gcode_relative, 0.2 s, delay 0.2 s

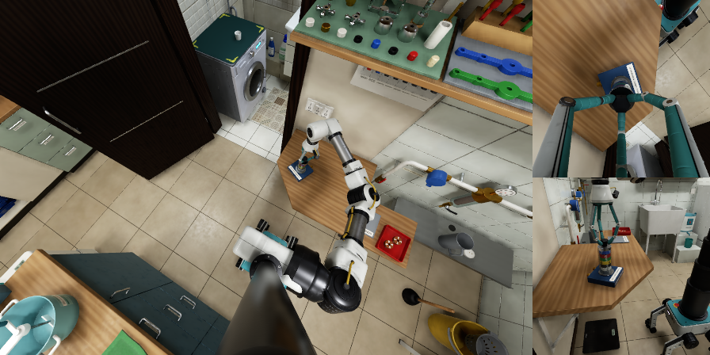R 587 64 960, 0 0 -100, -25 97 0, 24, tips 0 -19 198, 16 9 198, -16 10 198. Base. Camera 29 22 1964, 31 18 -93, 48 -88 0

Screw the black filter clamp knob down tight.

G91 G1 X0.0 Y0.0 Z0.0 A0.1 B0.1 C-8.4 S31.1
M100 (index) 0.0 0.9 0.0
M100 (middle) -1.2 -0.4 1.0
